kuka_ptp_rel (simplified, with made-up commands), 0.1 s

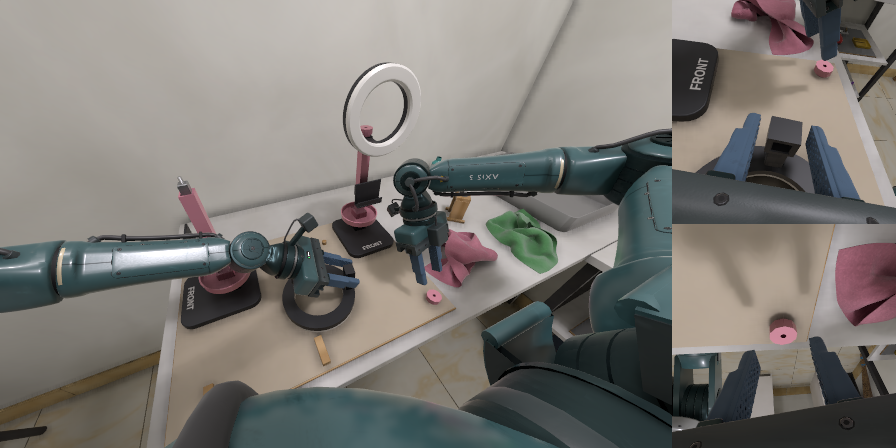R joints 108 68 -119 116 -75 99 31, 304 -338 77, -44 -11 -89, 26 -97 -1, 45. L joints 89 12 -110 97 139 -17 121, 368 -178 81, -16 -85 -50, -98 19 0, 42. Torso joints 288. Base. Head -24 40. Camera 107 -34 465, 70 -31 -64, -40 -92 0

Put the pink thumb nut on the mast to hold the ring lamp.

L: PTP_REL {A1 0.03, A2 -0.08, A3 -0.11, A4 0.07, A5 -0.03, A6 0.16, A7 0.08}
